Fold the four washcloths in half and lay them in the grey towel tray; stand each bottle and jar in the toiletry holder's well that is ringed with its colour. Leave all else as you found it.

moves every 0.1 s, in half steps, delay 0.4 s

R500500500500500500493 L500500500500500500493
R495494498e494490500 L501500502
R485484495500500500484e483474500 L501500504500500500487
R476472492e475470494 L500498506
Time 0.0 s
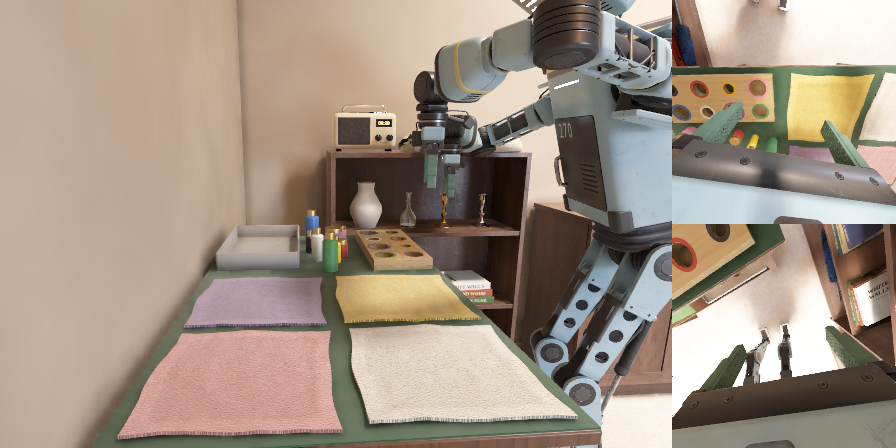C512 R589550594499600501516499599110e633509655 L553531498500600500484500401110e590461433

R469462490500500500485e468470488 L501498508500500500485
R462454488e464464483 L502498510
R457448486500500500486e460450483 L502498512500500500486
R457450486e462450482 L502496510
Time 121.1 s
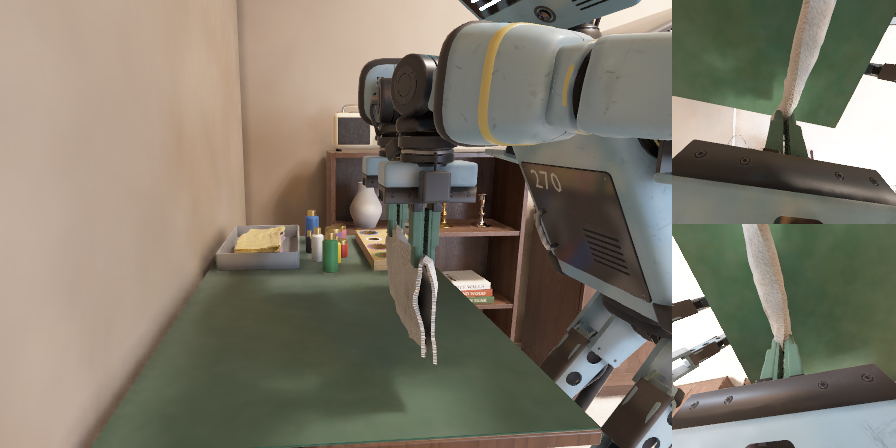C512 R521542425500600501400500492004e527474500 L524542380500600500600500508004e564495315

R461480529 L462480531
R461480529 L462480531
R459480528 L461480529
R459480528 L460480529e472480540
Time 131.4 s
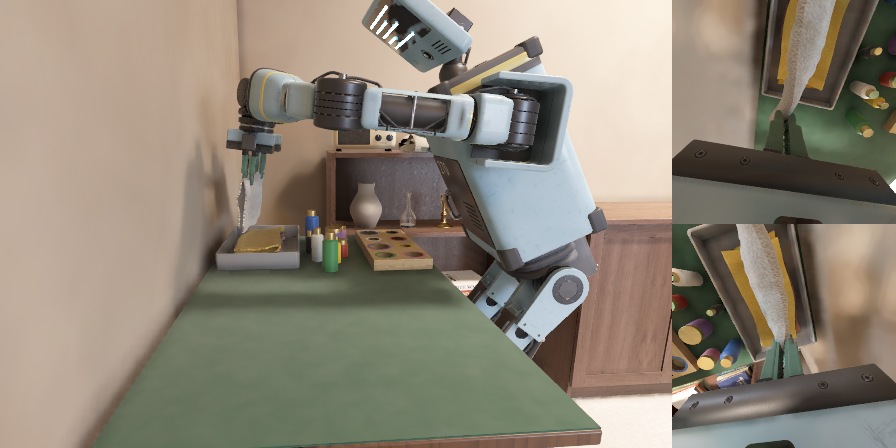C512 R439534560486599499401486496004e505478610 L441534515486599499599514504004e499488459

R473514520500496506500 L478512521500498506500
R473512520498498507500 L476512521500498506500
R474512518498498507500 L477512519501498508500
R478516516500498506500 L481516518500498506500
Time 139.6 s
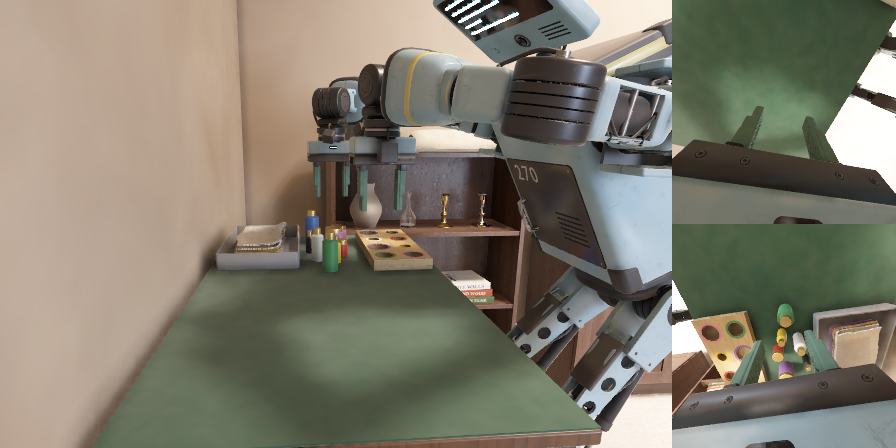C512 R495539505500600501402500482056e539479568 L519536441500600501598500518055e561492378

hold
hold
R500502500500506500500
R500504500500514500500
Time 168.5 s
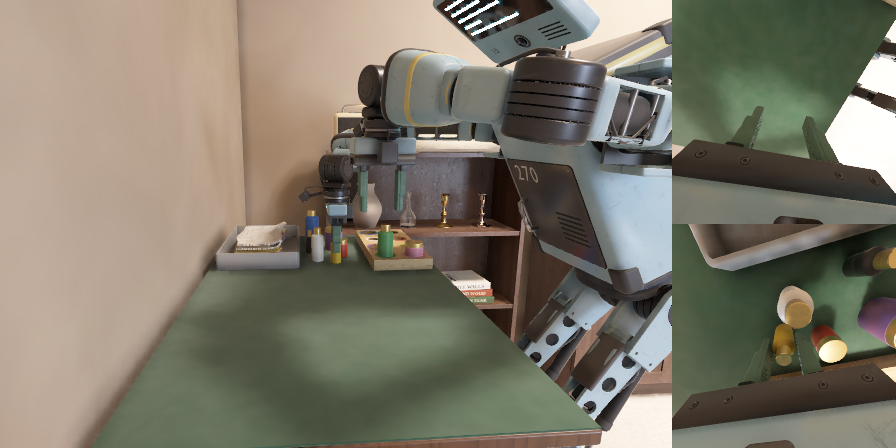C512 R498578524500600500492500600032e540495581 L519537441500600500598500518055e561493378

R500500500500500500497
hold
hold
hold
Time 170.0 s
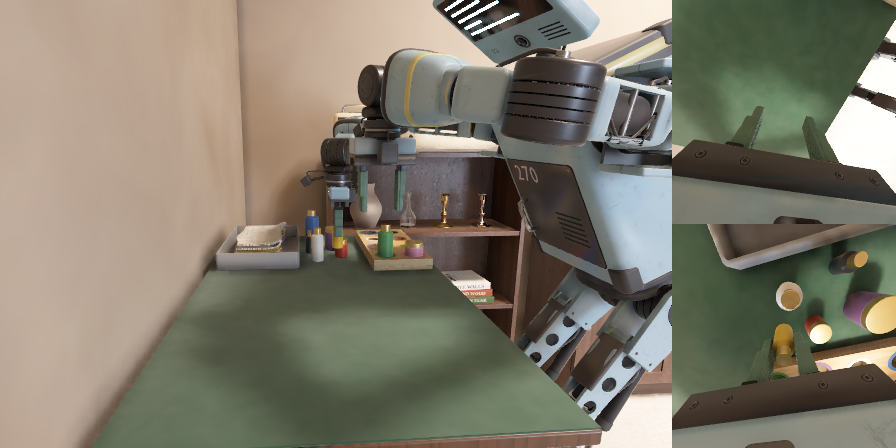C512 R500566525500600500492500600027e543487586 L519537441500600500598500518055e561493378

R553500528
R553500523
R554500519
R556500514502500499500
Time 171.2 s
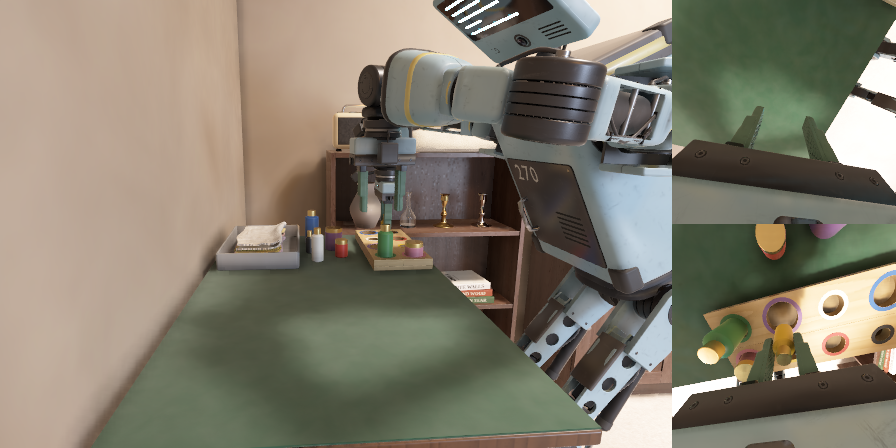C512 R535565538499600500492500600027e557484607 L519536441500600500598500518055e561492378

R514514503
R504510501499500498500
R502504499
hold
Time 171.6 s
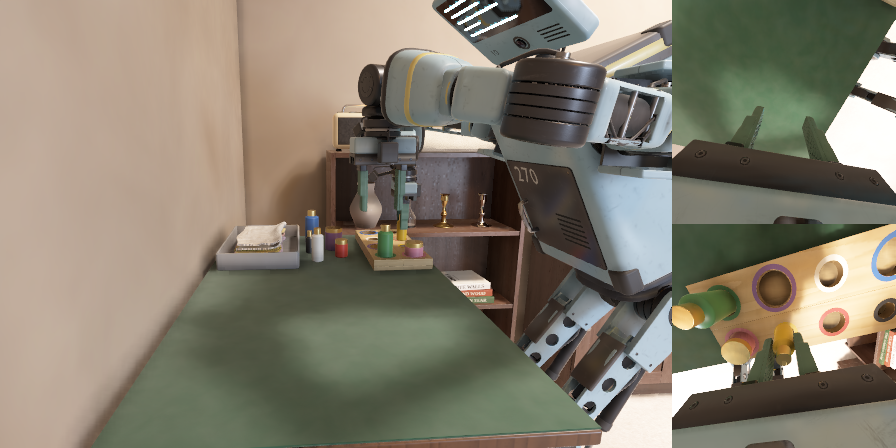C512 R546566539499600500492500600027e560486610 L519537441500600500598500518055e561493378

hold
hold
R500504500
R500506500
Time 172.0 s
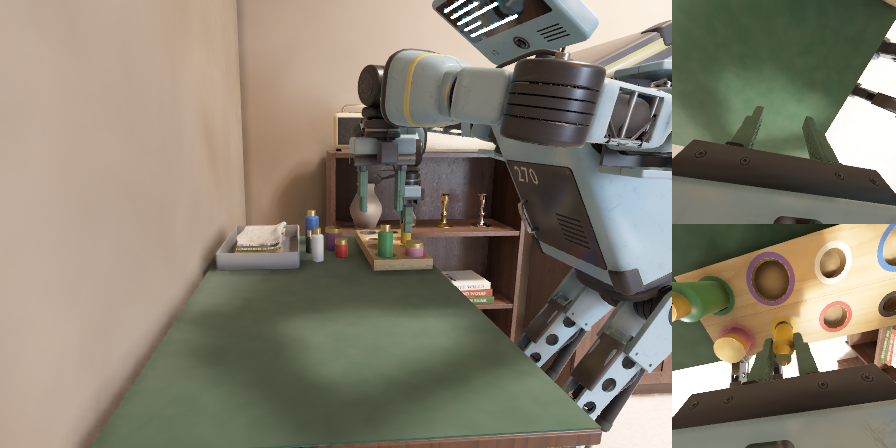C512 R547568539500600500492500600027e560486610 L519537441500600500598500518055e561493378

R500506500
R500506500
R500508500
R500510500
R500512500
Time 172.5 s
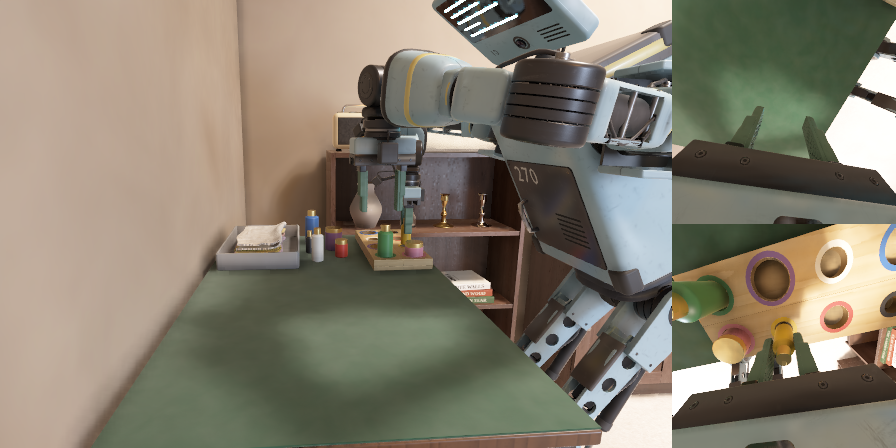C512 R547569539500600500492500600027e559487610 L519537441500600500598500518055e561493378

R500512500
R500510500
R500512500
R500512500
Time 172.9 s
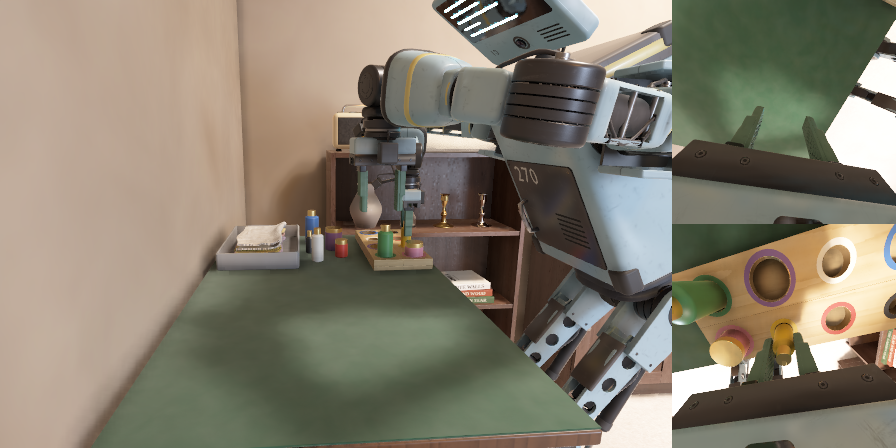C512 R547571539500600500492500600027e559488610 L519537441500600500598500518055e561493378

R500510500
R500510500
R500510500
R500500500
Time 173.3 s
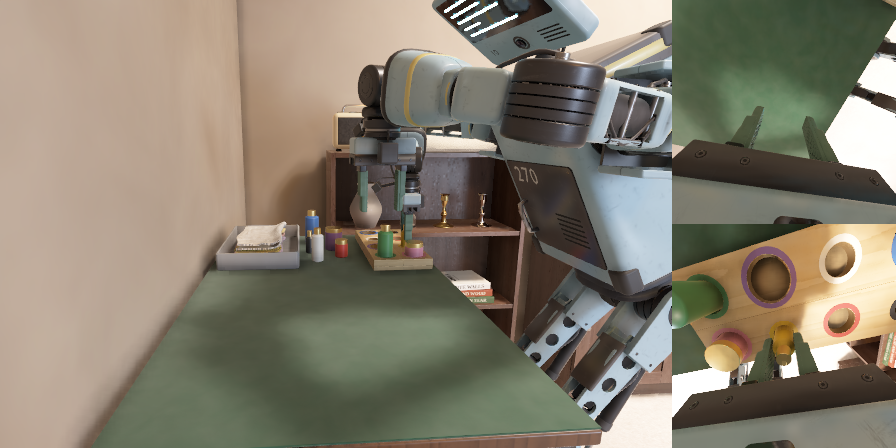C512 R547574539500600500492500600027e558490609 L519537441500600500598500518055e561493378

hold
hold
hold
hold
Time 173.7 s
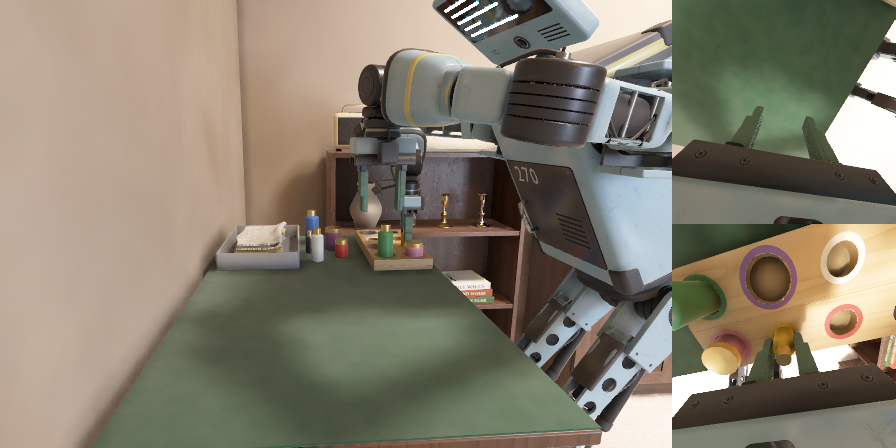C512 R547575539500600500492500600027e558490609 L519537441500600500598500518055e561493378

hold
R500500500500500500515
hold
hold
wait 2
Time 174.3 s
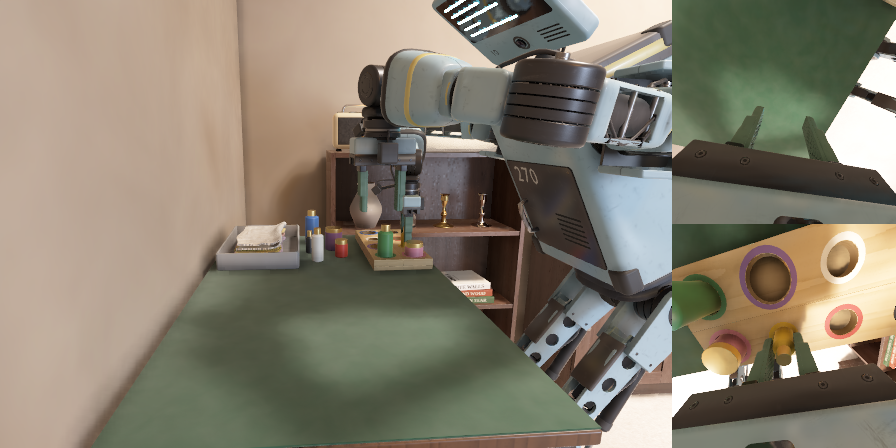C512 R547575539500600500492500600035e558490609 L519537441500600500598500518055e561493378

R500492500
R500480500
R500470500
R500462500
R497456499
R491454499
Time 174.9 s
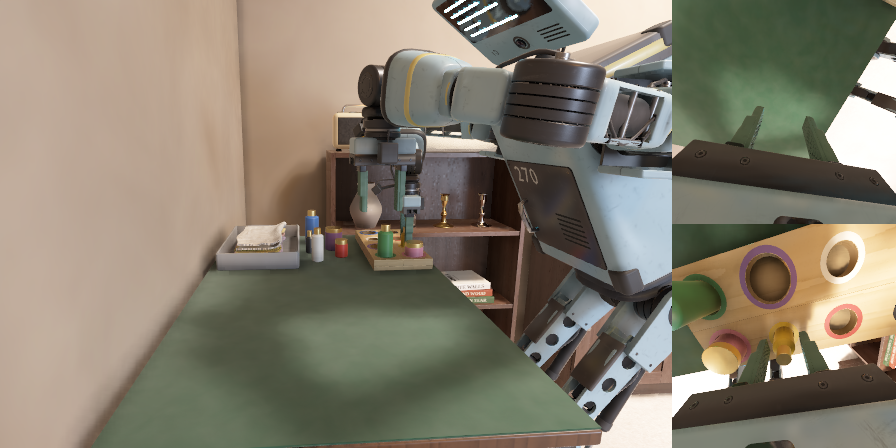C512 R547574539500600500492500600042e559489610 L519537441500600500598500518055e561493378

R481462500
R470476500
R470486500e494488489
R474490499
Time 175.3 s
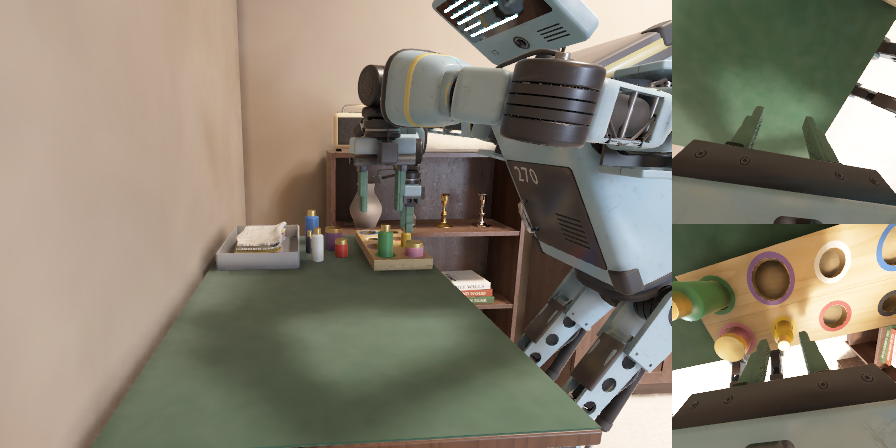C512 R546565539500600500492500600042e561486611 L519537441500600500598500518055e561493378

R483494500
hold
hold
hold
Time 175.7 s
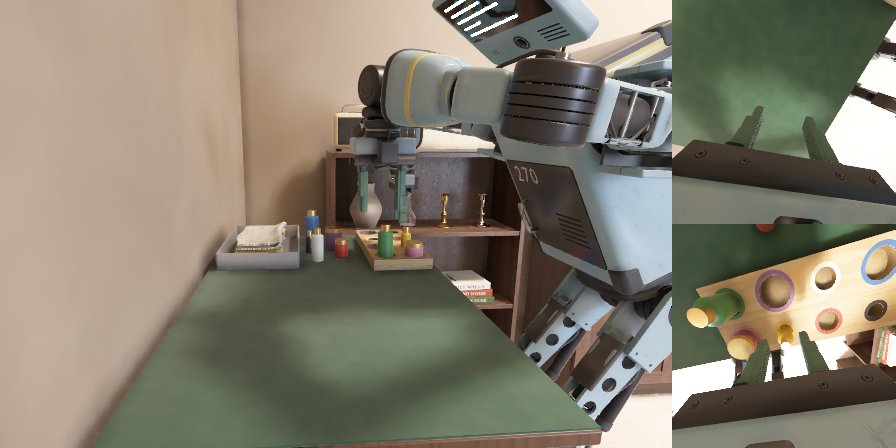C512 R541560539500600500492500600042e560483610 L519536441500600500598500518055e561492378

R489502500
R476506498500500500503
R463508498
R455510499
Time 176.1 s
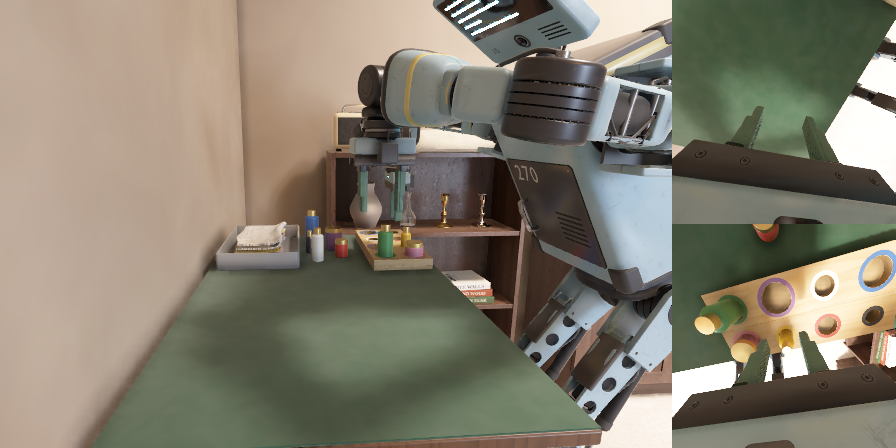C512 R539559539500600500492500600042e560483610 L519537441500600500598500518055e561493378

R449512499501500502500
R443512501e483502483
R441512500e482502481
R442512499500500500504e482504481
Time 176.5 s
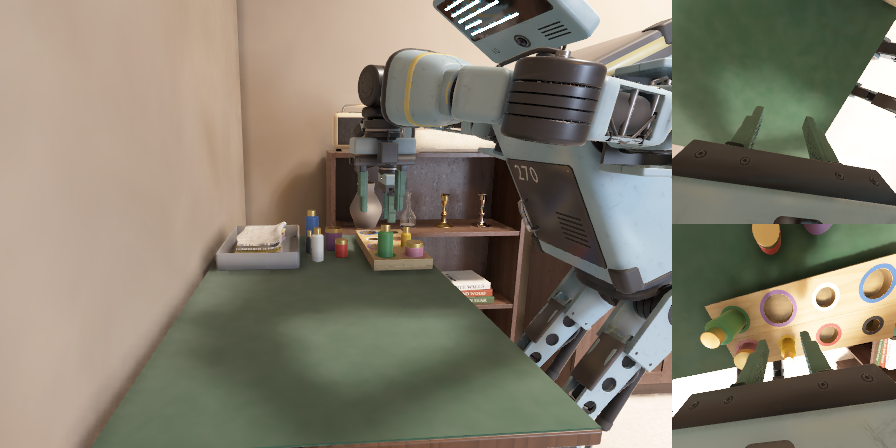C512 R532561539501600500492500600045e558484608 L519537441500600500598500518055e561493378

R442512498e482504479
R442514499
R441514500501502502500
R442516499
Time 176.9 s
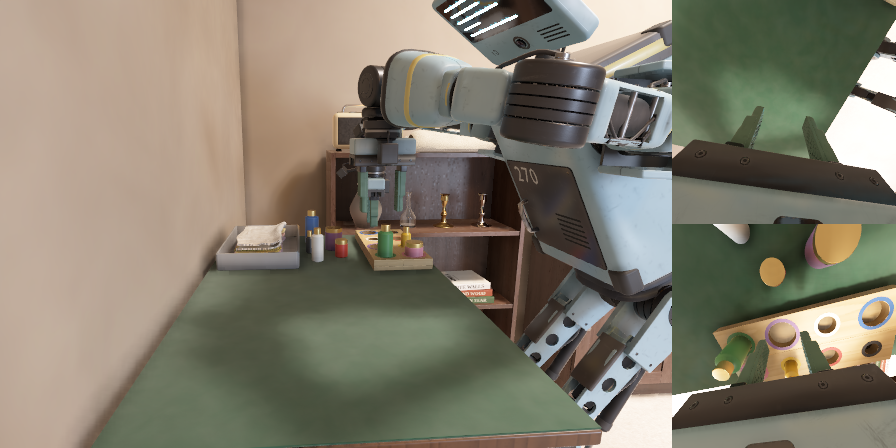C512 R520564539500600500492500600049e554485603 L519537441500600500598500518055e561493378

R451518499499500503500
R461528499499500503503
R477536500
R492542501500500500500e491514488
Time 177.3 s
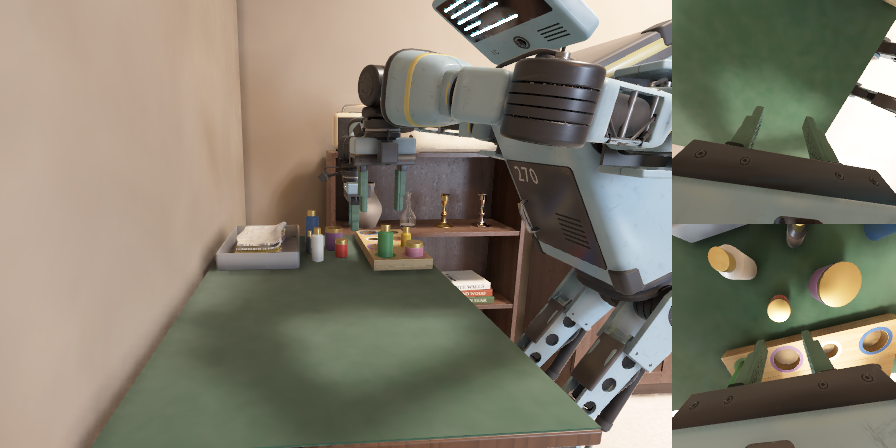C512 R507567539500600501493499600049e549487597 L519537441500600500598500518055e561493378

R498536501
R500528500
R500516500
hold
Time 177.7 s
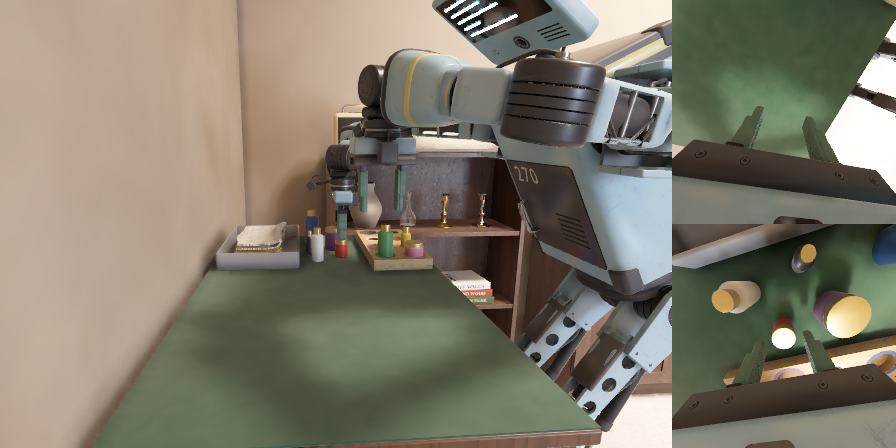C512 R501573539499600500493500600052e547491595 L519537441500600500598500518055e561493378

hold
R502500499500500500497
hold
R500500500500500500497
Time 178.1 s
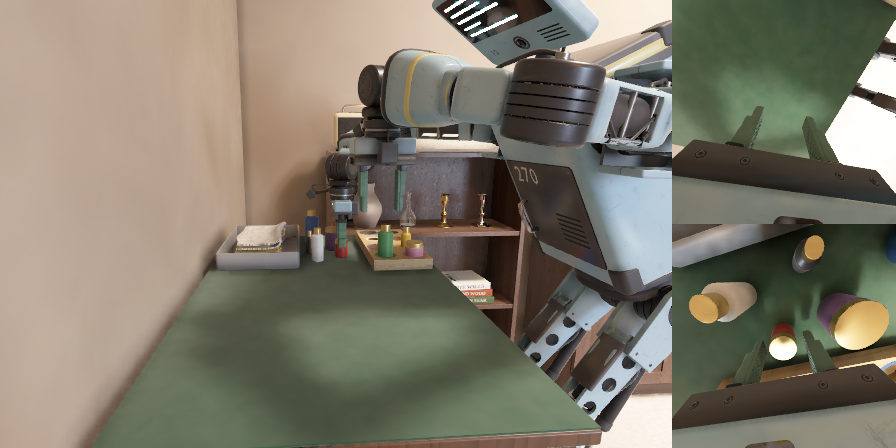C512 R501578539500600500493500600052e546493593 L519537441500600500598500518055e561493378

hold
R500500500500500500497
hold
R500500500500500500497
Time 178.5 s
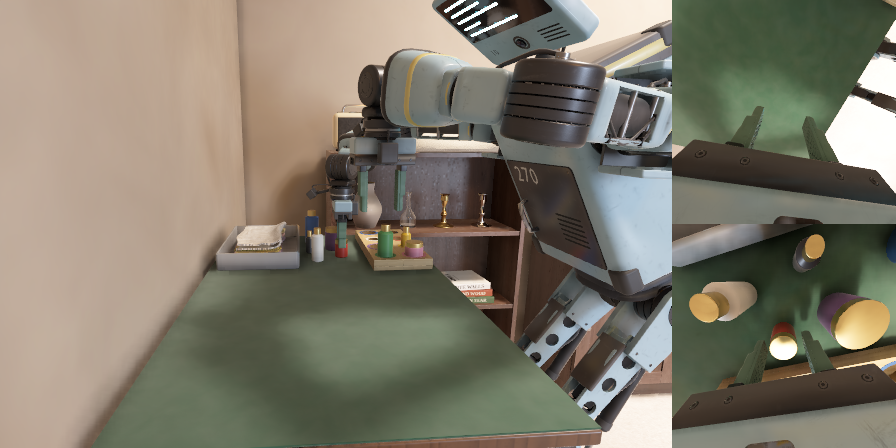C512 R501578539500600500493500600046e546493593 L519537441500600500598500518055e561493378

hold
R500500500500500500497
hold
R500500500500500500497
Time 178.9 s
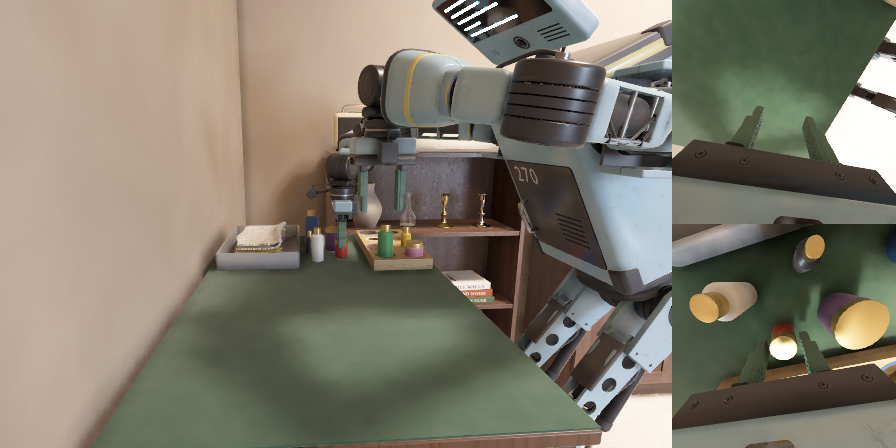C512 R501578539499600500493500600040e546493593 L519537441500600500598500518055e561493378

hold
R500500500500500500497
hold
hold
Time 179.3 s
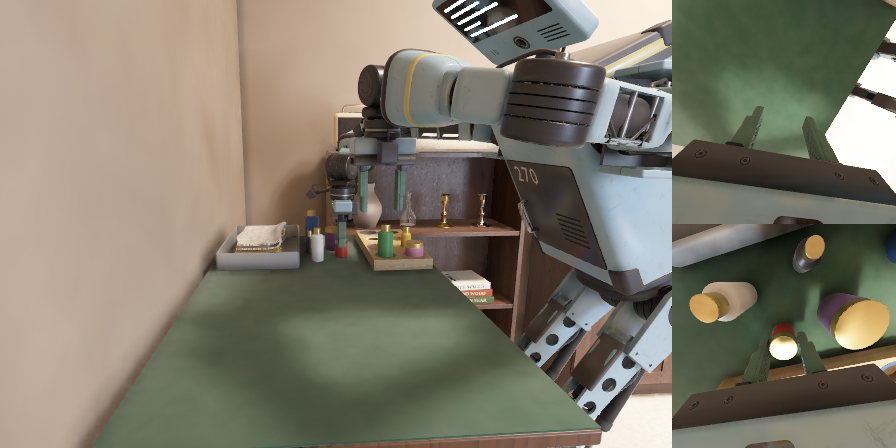C512 R501578539499600500493500600035e546493593 L519537441500600500598500518055e561493378

hold
R500488500
R500476500
R500462500500498500500
R503456501
R510456505
R521466512
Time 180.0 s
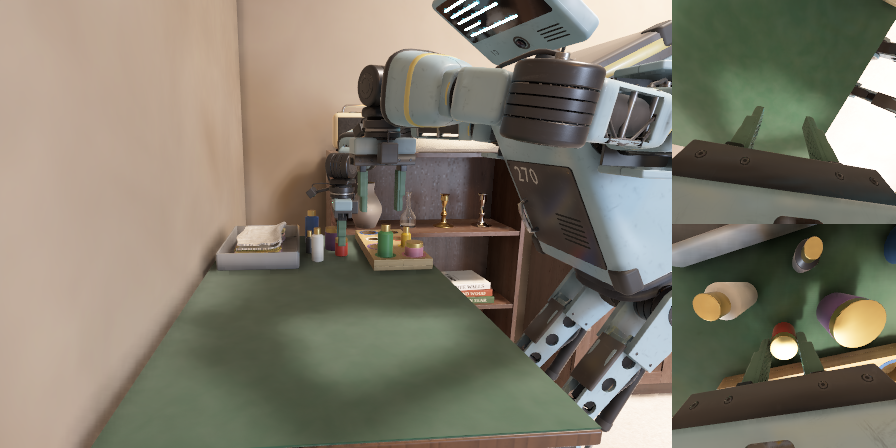C512 R501576539499600500493500600035e547492594 L519537441500600500598500518055e561493378

R537480519499500498500
R547492525e528486537
R552498526
R554500527
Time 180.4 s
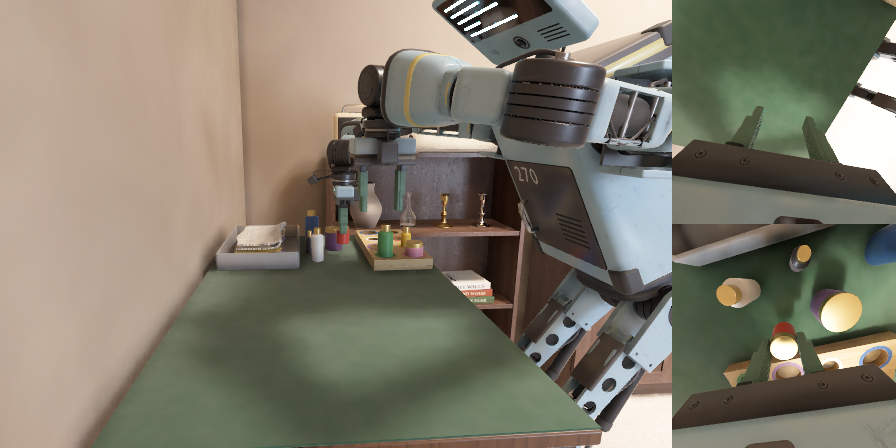C512 R504567540499600500492500600035e549488597 L519537441500600500598500518055e561493378

R554500527
R555500529
R554500527
R554500527
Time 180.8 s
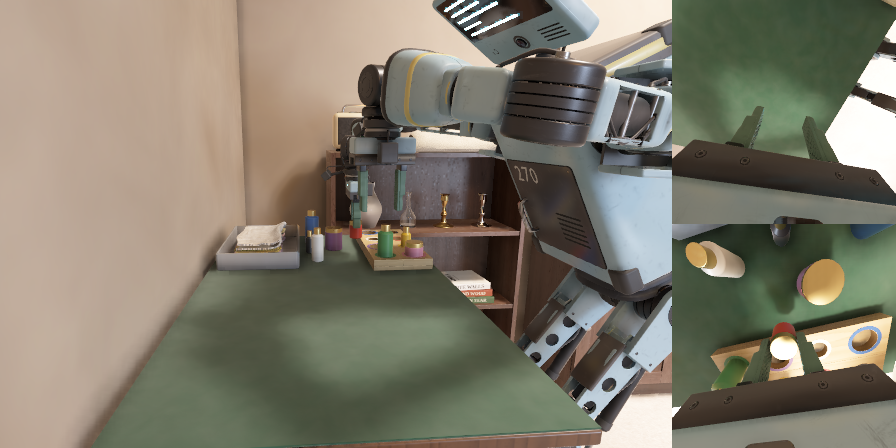C512 R515566546500600500492500600035e556486606 L519537441500600500598500518055e561493378

R554500527
R554500527e539500533
R554500527
R552500526
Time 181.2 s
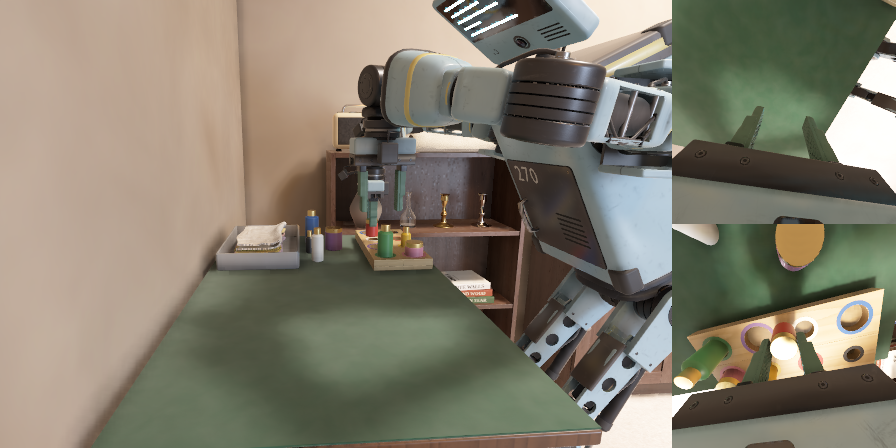C512 R527566552500600500492500600035e564488614 L519537441500600500598500518055e561493378

R547500525
R540504522
R526512512
R515516505
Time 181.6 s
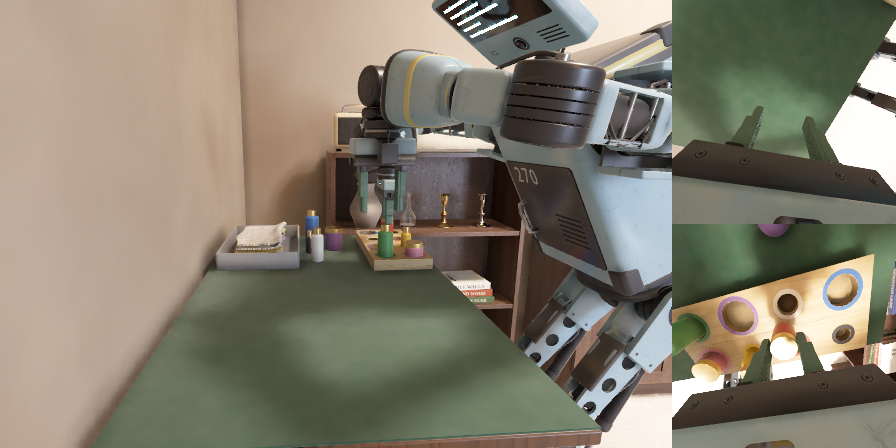C512 R538566558500600500492500600035e574489622 L519537441500600500598500518055e560493378

R505510502
hold
hold
R500500500
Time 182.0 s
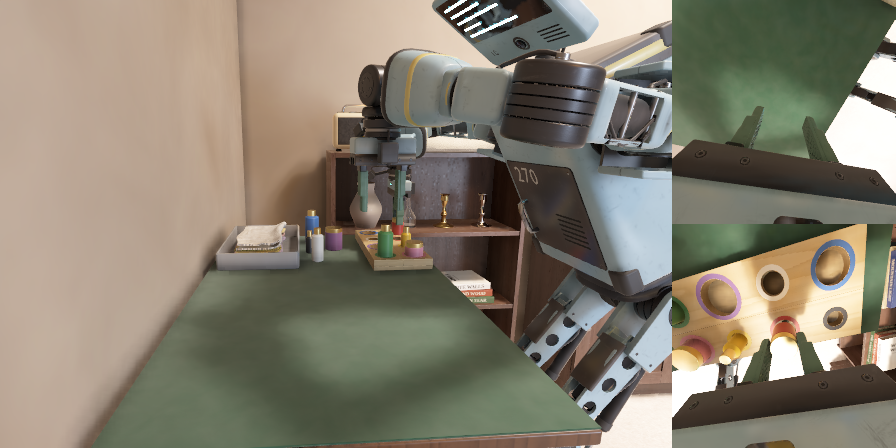C512 R545568561500600500492500600035e580491625 L519537441500600500598500518055e561493378

hold
R500502500
R500504500
R500506500
R500506500
R500508500
R500510500
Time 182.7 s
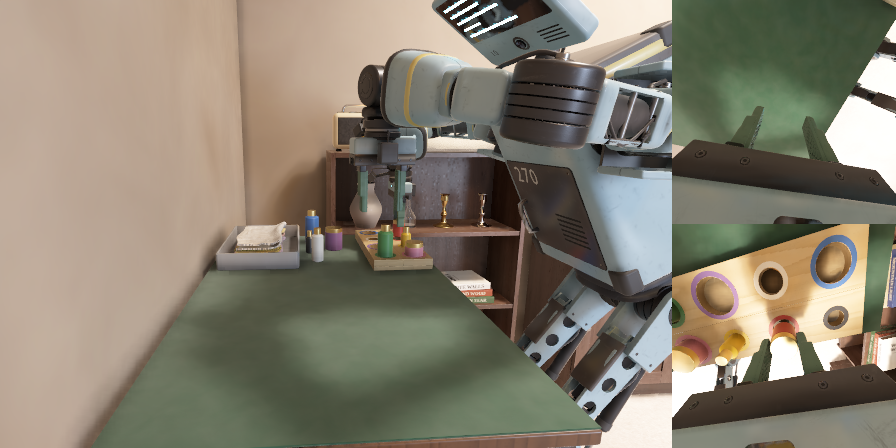C512 R545569561500600500492500600035e580492625 L519537441500600500598500518055e560493378

R500510500
R500510500
R500512500
R500512500
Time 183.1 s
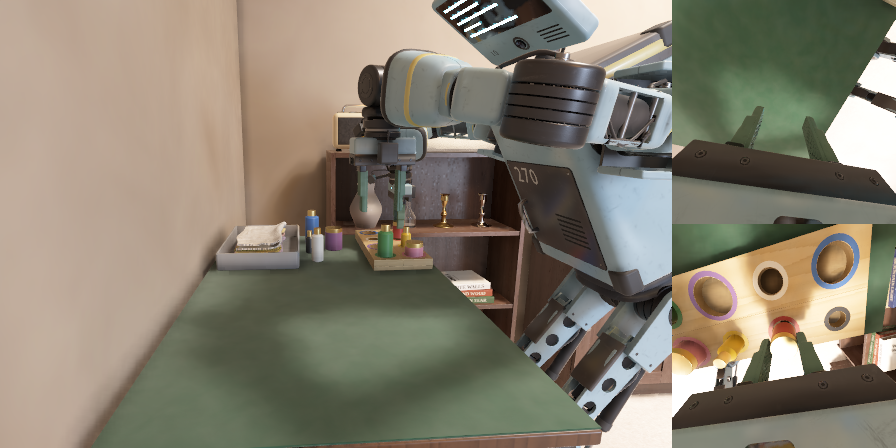C512 R545570561500600500492500600035e579492625 L519537441500600500598500518055e560493378

R500512500
R499510498e497512497
R500510500
R500512500
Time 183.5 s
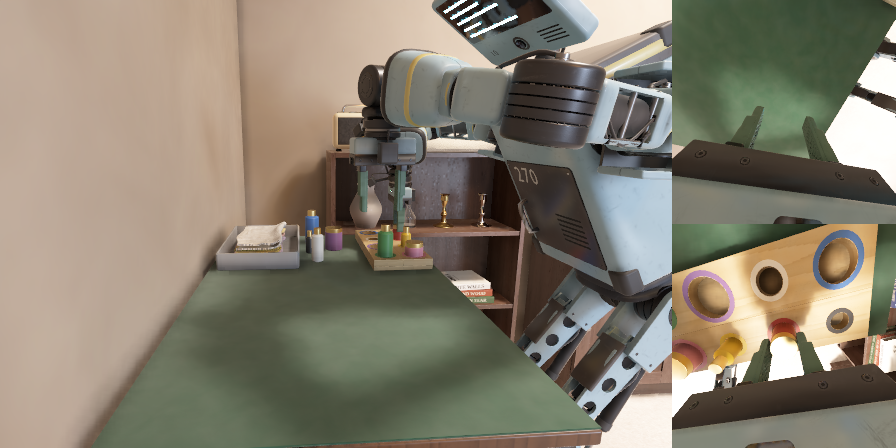C512 R545573561500600500492500600035e579493625 L519537441500600500598500518055e560493378

R500510500
R500500500
hold
hold
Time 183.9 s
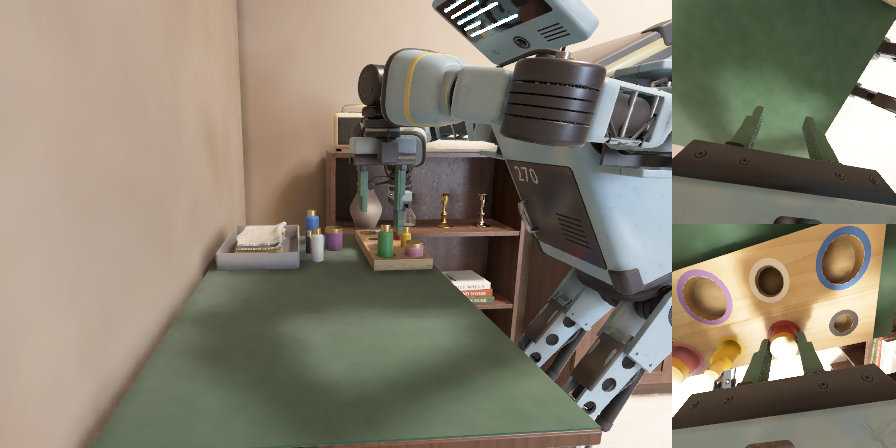C512 R544575561500600500492500600035e578495625 L519537441500600500598500518055e561493378

hold
hold
hold
R502500499500500500515
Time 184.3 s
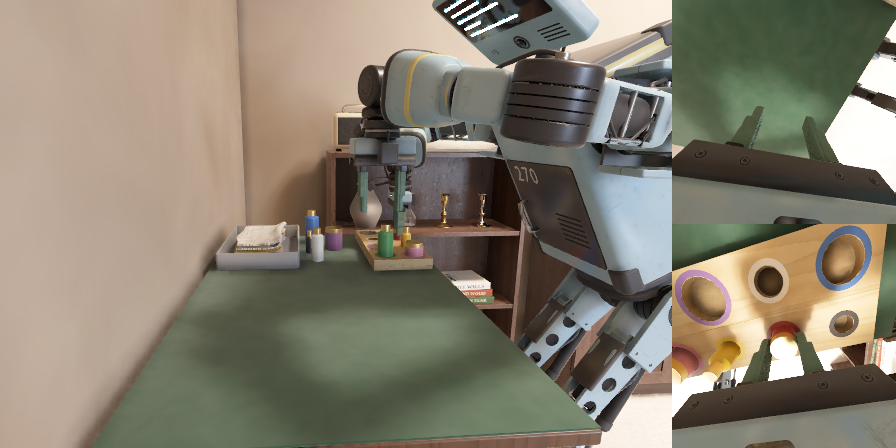C512 R544575561500600500492500600035e578495625 L519537441500600500598500518055e561493378

hold
hold
hold
R500496500
R500488500
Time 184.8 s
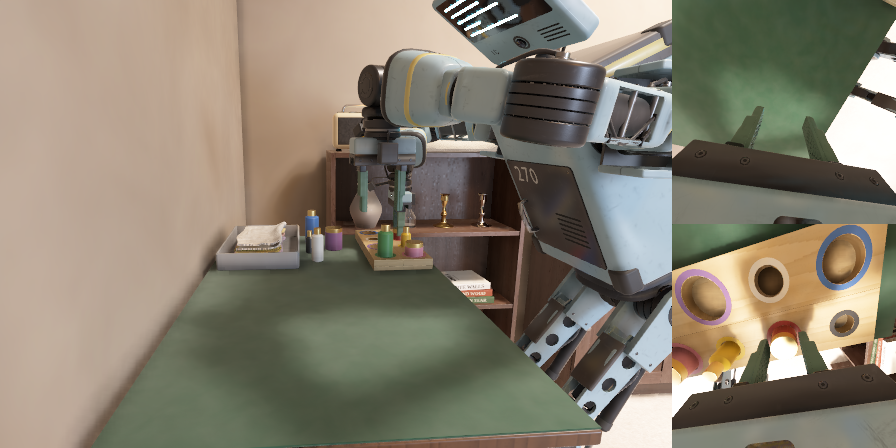C512 R545575561500600500492500600050e578495625 L519537441500600500598500518055e561493378

R498478501
R494468500
R487466500
R476472498
R470480498
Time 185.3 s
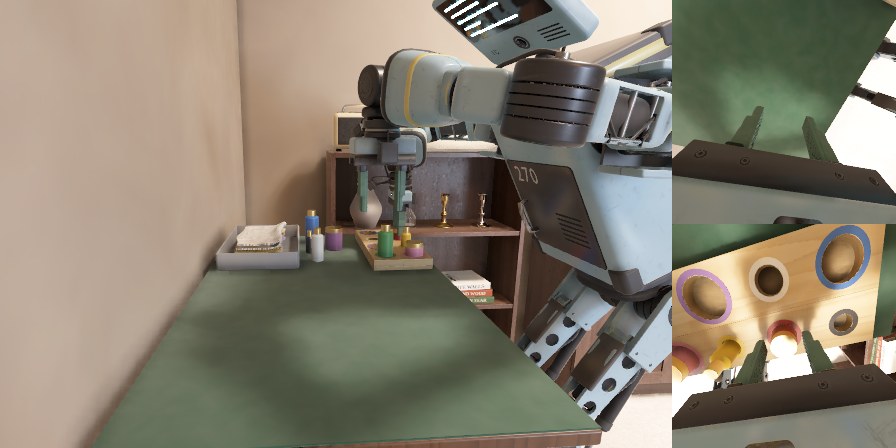C512 R545573561500600500492500600050e579494625 L519537441500600500598500518055e561493378

R470486498
R478492499
R489496500
hold
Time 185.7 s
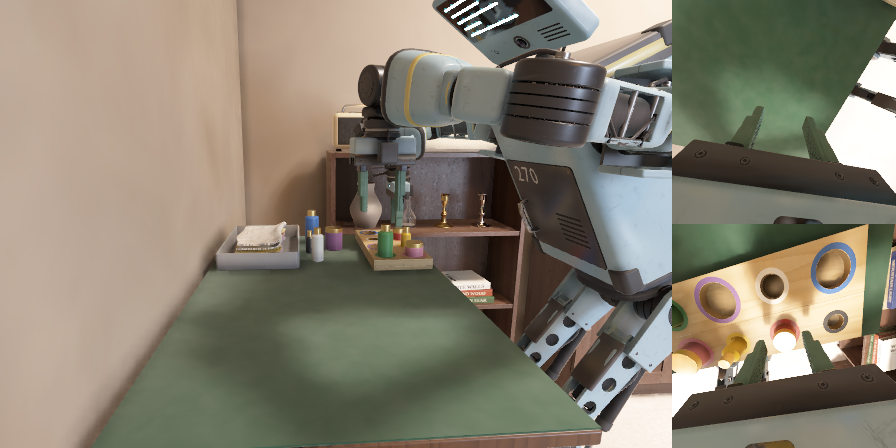C512 R541567561500600500492500600050e578492625 L519537441500600500598500518055e561493378

hold
R487500498500500500503
R472498499500500500507
R460498500e478488487
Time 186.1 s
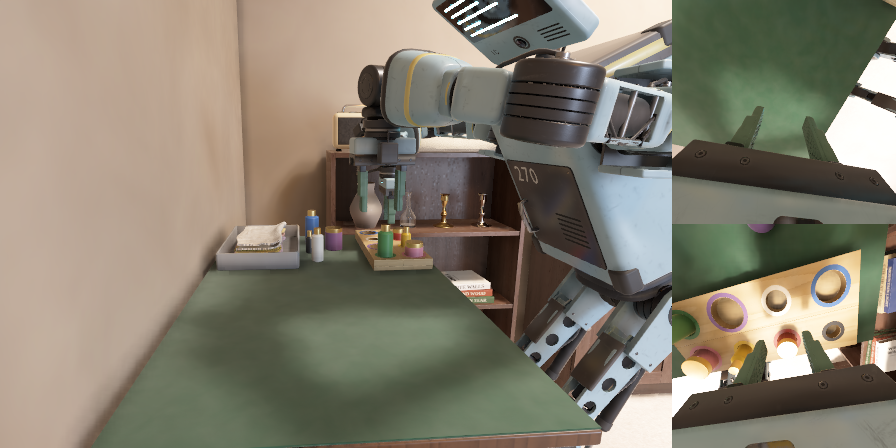C512 R537565561500600500492500600050e576492624 L519537441500600500598500518055e561493378

R451498499500500500505
R442494498
R437494497500500500505
R435496498
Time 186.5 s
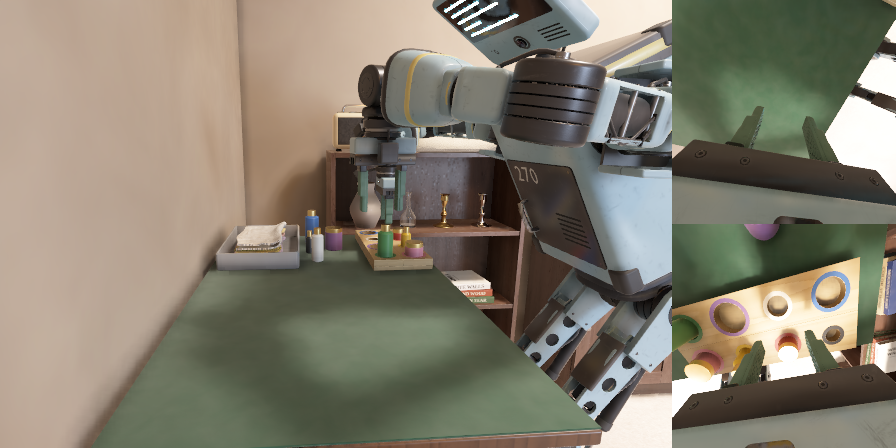C512 R533565560500600500492500600057e573491622 L519537441500600500598500518055e561493378

R435496498
R435498498 L500500500
R433500497e461492463
R433502497e463492462
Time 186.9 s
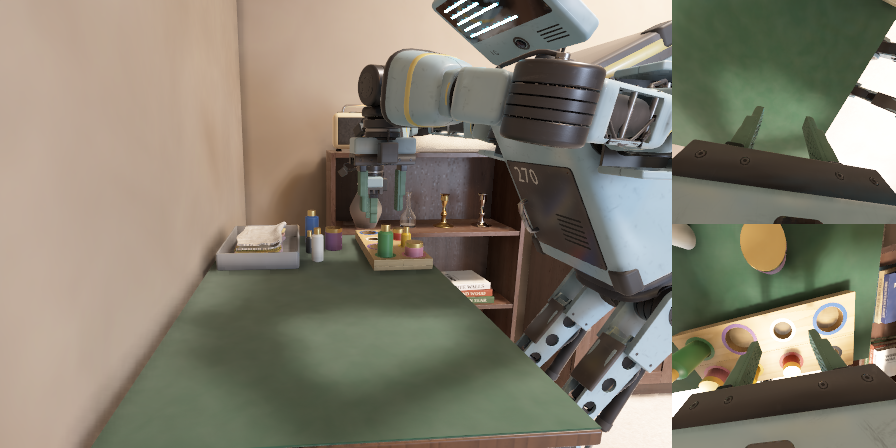C512 R520564560500600500492500600067e566489616 L519537441500600500598500518055e560493378

R437504495
R450518497
R463532498
R481542500
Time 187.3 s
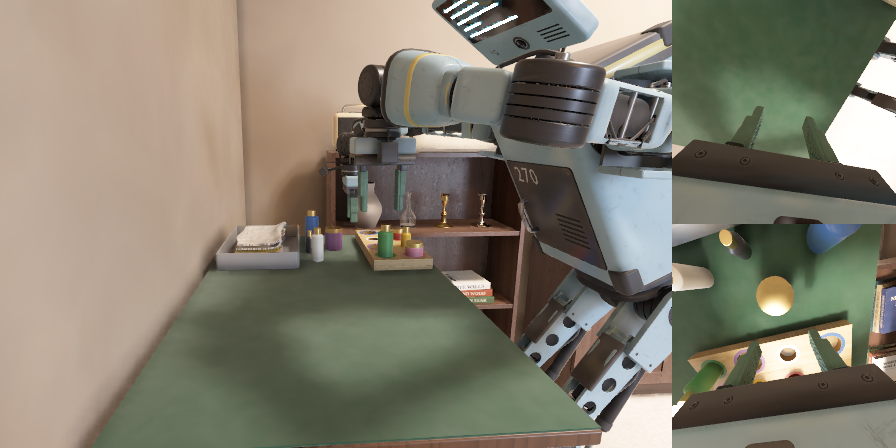C512 R506564559501600500492500600067e558488609 L519536441500600500598500518055e561493378

R494546500
R500542500
R503532501
R500518500
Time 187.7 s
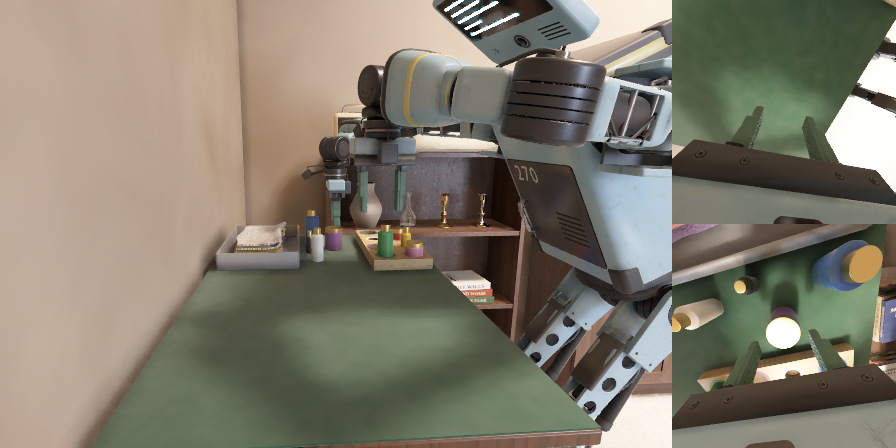C512 R496569559501600500492500600067e553492603 L519537441500600500598500518055e561493378

R500506500
hold
R500498500500500500497
hold
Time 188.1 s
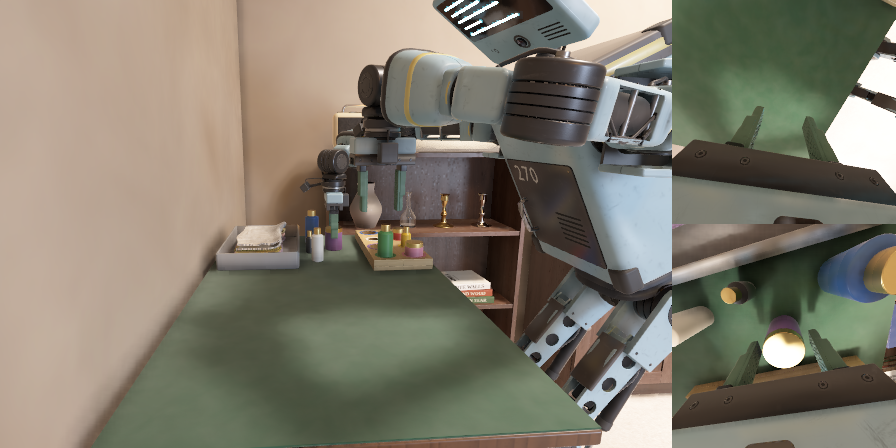C512 R496577559500600500492500600067e553496603 L519537441500600500598500518055e561493378

R500500500500500500497
hold
R500500500500500500497
hold
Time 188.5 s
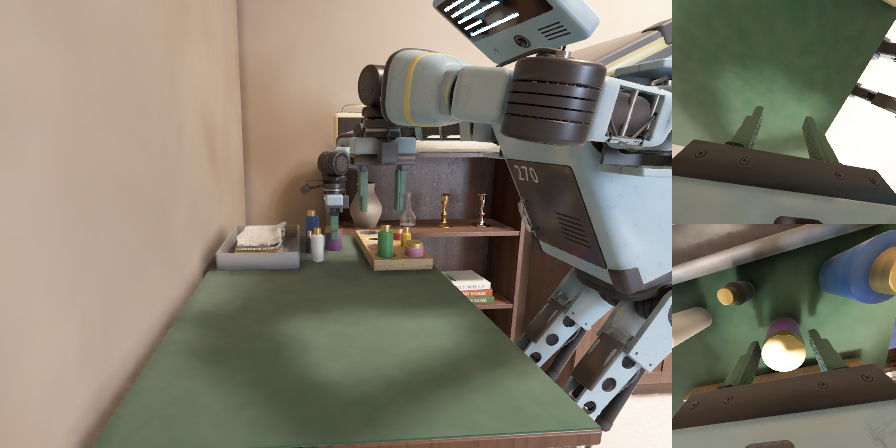C512 R496577559500600500492500600064e553496603 L519537441500600500598500518055e561493378

R500500500500500500497
hold
R500500500500500500497
hold
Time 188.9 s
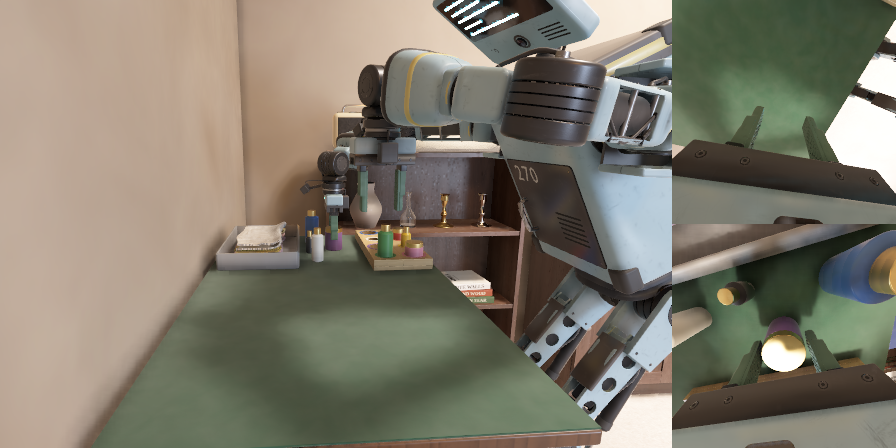C512 R496577559500600500492500600058e553496603 L519537441500600500598500518055e561493378

R500500500500500500497
hold
R500500500500500500497
hold
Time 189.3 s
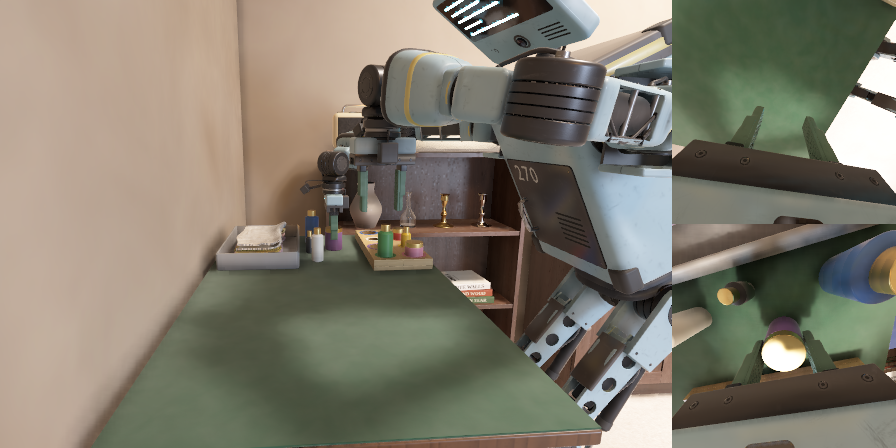C512 R496577559500600500492500600052e553496603 L519537441500600500598500518055e561493378

hold
R500490500
R500476500
R500462500
R502456499500502500500e503474503
R507456495
R516464490
R529478481
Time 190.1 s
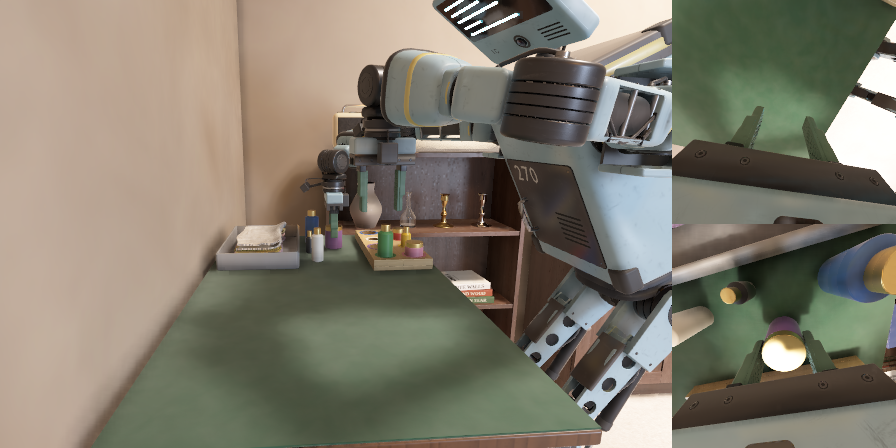C512 R496574559500600500492500600051e553494604 L519537441500600500598500518055e561493378

R539488473
R545496471
R547500470
R548500468
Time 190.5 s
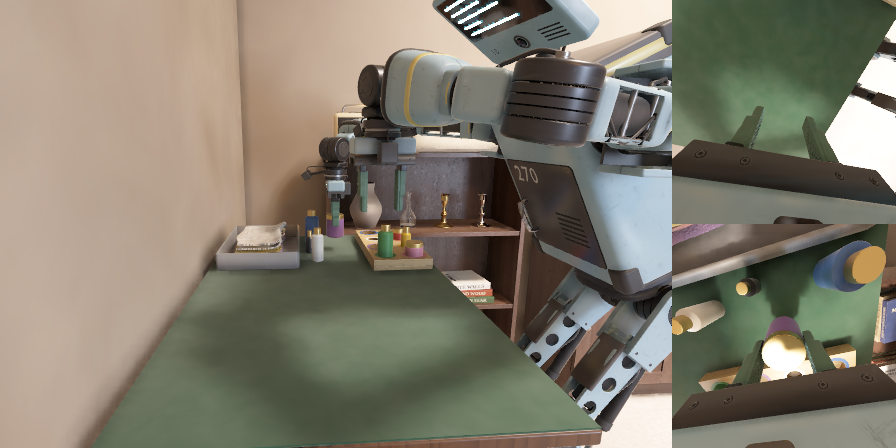C512 R498566557500600500493500600051e555490605 L519537441500600500598500518055e561493378

R547500466
R546500469e499492498
R548500468
R548498468
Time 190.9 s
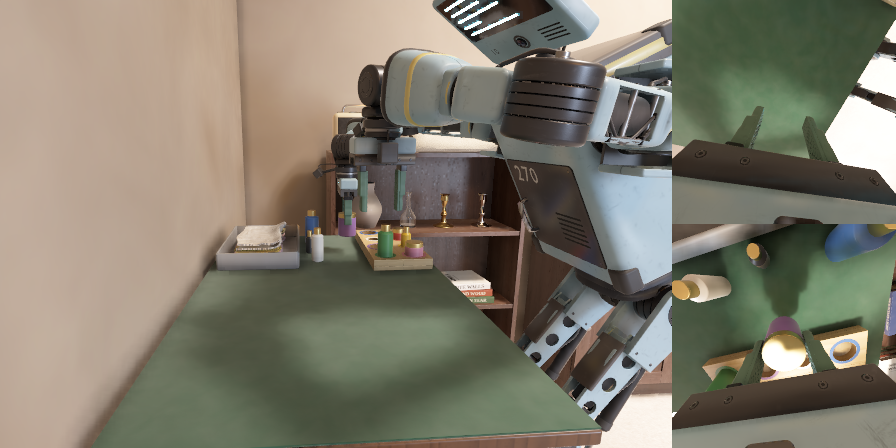C512 R508565551500600500493500600051e556489607 L519537441500600500598500518055e561493378

R546498469
R541502472
R536506476
R522510486
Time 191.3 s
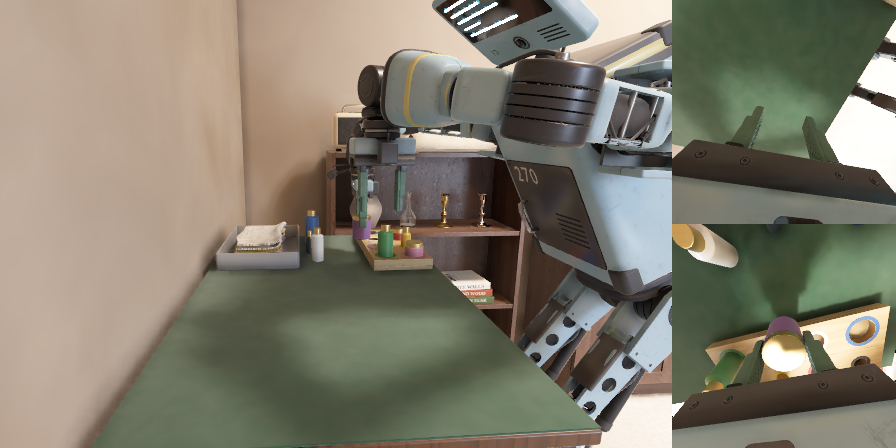C512 R517565545500600500493500600051e556488607 L519537441500600500598500518055e561493378

R511514494
R506510498
hold
hold
